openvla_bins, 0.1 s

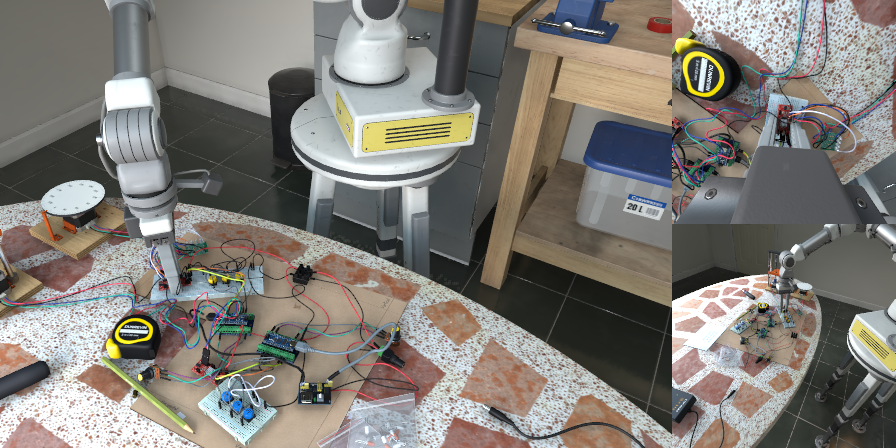R -240 82 869, 3 78 62, -25 -59 76, 19. Camera 625, 1 -79 -62

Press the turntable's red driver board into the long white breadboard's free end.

128 128 128 125 130 127 30
